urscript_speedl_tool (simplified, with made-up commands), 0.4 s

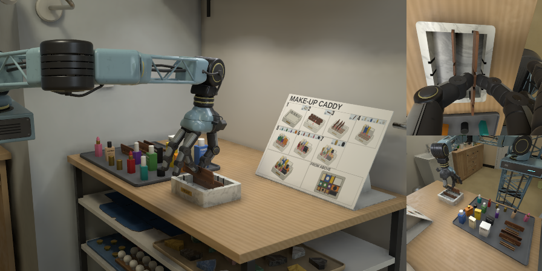R -18 442 1531, -9 99 -5, -82 -10 -57, 0, tips 0 -12 175, 30 94 176, 0 10 177, -30 94 176. Camera 544, 0 22 97, 100 1 0

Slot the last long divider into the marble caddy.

speedl(in_tool([0.002, -0.003, 0.015, -0.06, -0.03, -0.02]), a=5)
rq_move(255)
set_thumb([0.000, 0.000, 0.000])
set_index([0.000, 0.000, 0.000])
set_middle([0.000, 0.000, 0.000])
set_ring([0.000, 0.000, 0.000])
